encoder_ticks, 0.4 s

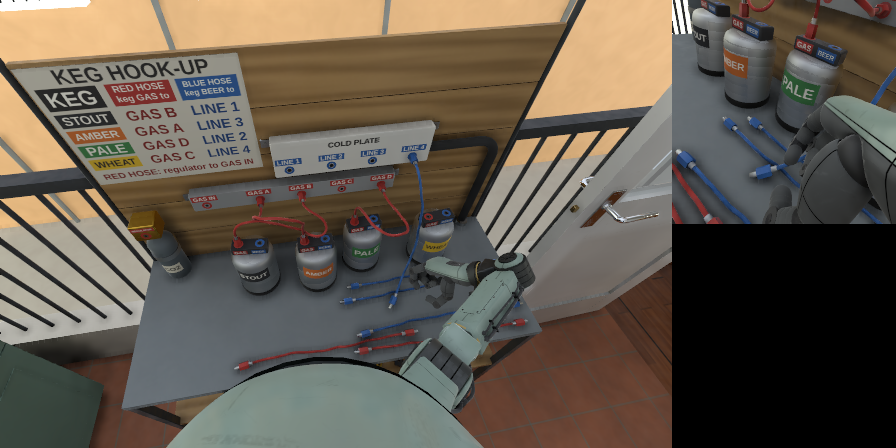R joints 50 31 57 43 -101 -70, 505 -286 113, -18 36 -91, 86 51 3, 14, tips 22 33 128, 23 80 130, 8 52 89, -14 48 80. Torso joints 698. Base. Camera 106 -7 953, 63 -5 -78, -9 -100 0
2621,2398,2695,2534,901,1255,14,22,33,128,23,80,130,8,52,89,-14,48,80,698,0,0,2048

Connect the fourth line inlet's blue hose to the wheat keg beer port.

2557,2403,2662,2500,937,1104,15,22,32,128,23,80,130,8,52,89,-14,48,79,698,0,0,2048
